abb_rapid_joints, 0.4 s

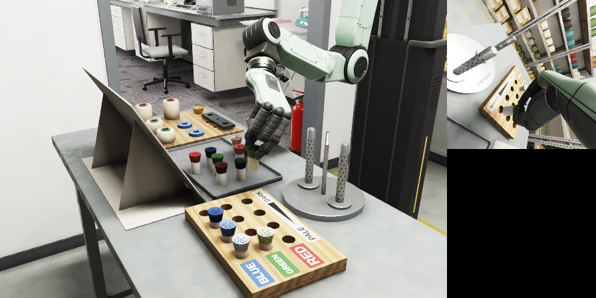R joints -1 5 111 32 -82 -82, 588 115 139, 46 -7 -89, 19 98 1, 9, tips 20 35 148, 21 73 150, 8 54 76, -14 51 68. Torso joints 774. Camera 1148 751 504, -55 -74 -40, -79 61 -2
MoveAbsJ [-1.2,5.0,110.6,31.8,-82.0,-82.1], vmax, fine, tool0;
g_MoveTo 9.2;
Set_thumb [19.8,35.2,148.4];
Set_index [21.1,73.3,149.5];
Set_middle [8.1,53.6,76.0];
Set_ring [-13.5,50.8,67.8];
Set_torso [774.2];

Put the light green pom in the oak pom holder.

MoveAbsJ [-9.2,13.7,96.5,28.3,-73.1,-78.3], vmax, fine, tool0;
g_MoveTo 0.0;
Set_thumb [20.7,45.1,146.1];
Set_index [22.2,63.9,146.5];
Set_middle [8.1,53.7,75.9];
Set_ring [-13.5,50.8,67.7];
